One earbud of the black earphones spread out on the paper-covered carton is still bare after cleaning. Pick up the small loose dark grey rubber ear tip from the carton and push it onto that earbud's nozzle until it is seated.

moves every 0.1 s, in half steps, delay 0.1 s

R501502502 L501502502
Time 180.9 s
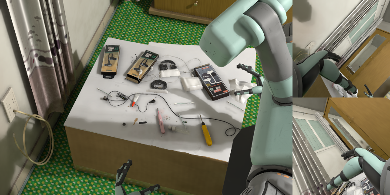C550 R574799518402485514519465592081t513490603i518589604m503590605e642755469 L494774412568493573573510432081t513510603i518411604m503411605e502744308

R503510501 L501510502
R503522498e501512502 L502524499499500498500e491518496
R502530499499500498500e504522503 L502530499e485528490
R498526501e505520502 L500522500500500500500e484524488
R498508501501500502500e504508503 L500502500e489504492
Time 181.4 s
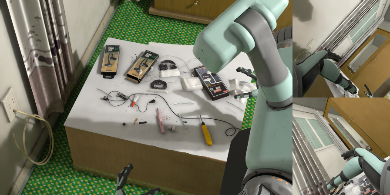C550 R575803518402487515518465592081t513490603i518589604m503590605e641758469 L494780413568493573573509432081t513510603i518411604m503411605e501748308

L503496501501500502500
R503502501 L503498501501500502500
hold
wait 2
Ri499500500m500494500
Ri497500500m500472495
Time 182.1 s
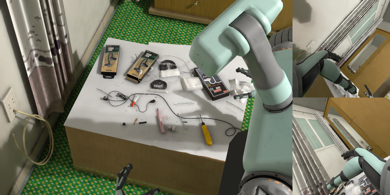C550 R574803518402486514519465592081t513490603i518589604m503590605e642760470 L494779412568493573573510432081t513510603i518411604m503411605e499749307

Ri496500500m501453477
Ri496500500m502456463
Rm502475466
Rm501492480
Rm500498493
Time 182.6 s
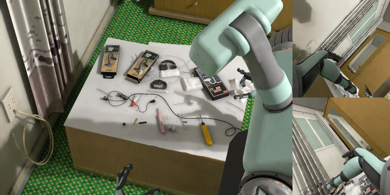C550 R574803518402486514519465592061t513490603i513588604m505539573e642760470 L494779412568493573573510432081t513510603i518411604m503411605e499749307

Rm500499495
R498504501t500502501i500497501
R478506498495500496500t500508501i500492499
R454510496492502486500t500511498i500488493
R437512494489504481500t500512494i500488489
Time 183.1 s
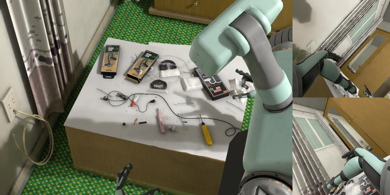C550 R571804518402489515518466592053t513493604i513581605m505537563e641760469 L494779412568493573573510432081t513510603i518411604m503411605e499749307

R426514491487504477500i500490487
R414520491485504474500i500490492
R407522490484504472500t497498492i501490496
R405524490485504469500i501490499e468530472
R405526490484504468500t499499488i501495500e459532480
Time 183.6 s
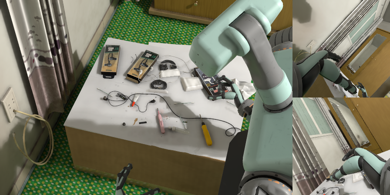C550 R547809516403514519515475595029t514508601i514563591m505537563e635766464 L494779412568493573573510432081t513510603i518411604m503411605e499749307

R403530491482504469500t499506492i500495500e449536483
R406532491483504470500t500510494e440540483
R406534491483504470500t501510497i500498500e432540493
R405536490483504470500t501506499e428536515
R408540488482502469500e424530545
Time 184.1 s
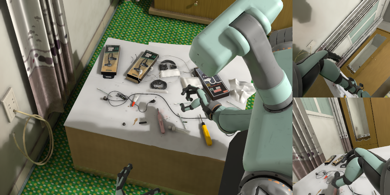C550 R520818513412543519514485598018t513516591i514558591m505536562e618776464 L494779412568493573573510432081t513510603i518411604m503411605e500749307

R409546489483502466500t500502500e416526550
R413550492484504468500t500503500e403524532
R415550493482504469500t500501500i500499500e396520520
R427544493484504472500t500504498i501495498m500500499e406512521
R444538495490504478500t500501500i500499500m501500500e422502528
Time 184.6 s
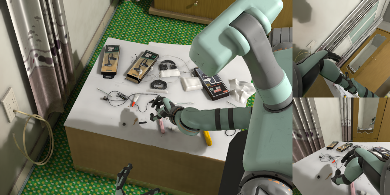C550 R498830510427567514514496599014t514520591i514557591m505536562e597782471 L494779412568493573573510432081t513510603i518411604m503411605e500749307

R460530498491502484500t500504499i500497499m500500499
R472520500493500488500t500500501i499502501m500500501
R488510500i500502501
R497504499
hold
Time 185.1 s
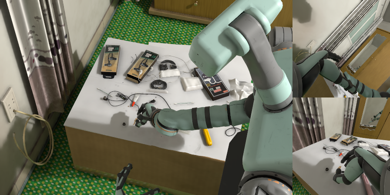C550 R488838509437577510515500599011t514522590i514556591m505536562e582782475 L494779412568493573573510432081t513510603i518411604m503411605e500749307

hold
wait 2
R504502503
R504504503
hold
hold
